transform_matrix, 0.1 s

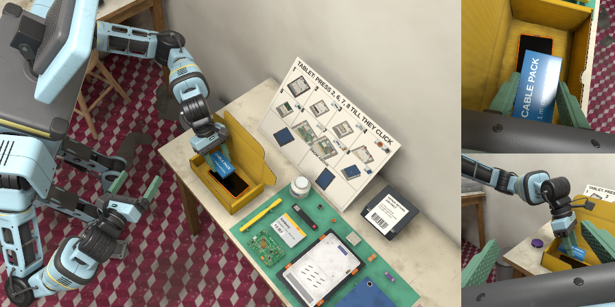R 382 -211 234, 32 95 -7, 88 -27 39, 110. L 587 -64 81, 37 -40 -84, -75 -67 -1, 48. Base. Camera 669 -712 1261, -4 50 -86, 100 7 0
right matrix: -0.346 0.882 0.319 0.382 0.185 -0.269 0.945 -0.211 0.920 0.386 -0.070 0.234; gripper: 0.110
left matrix: 0.554 -0.746 0.369 0.587 -0.630 -0.666 -0.400 -0.064 0.545 -0.011 -0.839 0.081; gripper: 0.048
base: 0.000 0.000 0.000

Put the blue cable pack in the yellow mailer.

right matrix: -0.344 0.883 0.319 0.382 0.184 -0.269 0.945 -0.211 0.921 0.384 -0.070 0.234
left matrix: 0.555 -0.745 0.371 0.588 -0.628 -0.667 -0.400 -0.063 0.545 -0.011 -0.838 0.052; gripper: 0.038
